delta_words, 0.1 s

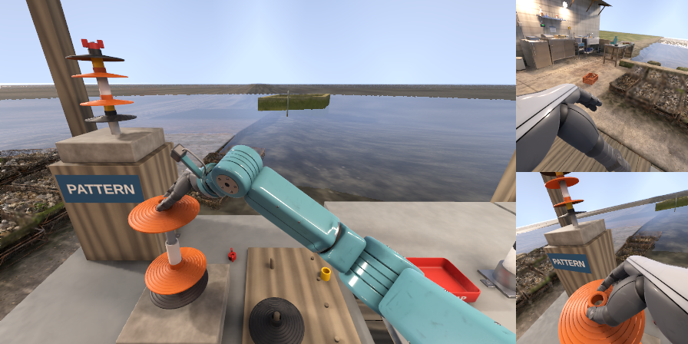R -207 245 418, -79 61 -8, -10 0 99, 17, tips 15 24 125, 16 68 125, 6 44 66. L -485 187 66, -54 70 46, 65 0 76, 96, tips 15 12 123, 21 -106 124, 4 -106 125. Base. Head -16 23. Camera 604, 0 39 92, 100 0 0

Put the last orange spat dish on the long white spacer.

R down 20 close 15t501507499i501493498m500500500 B500500500 E501500
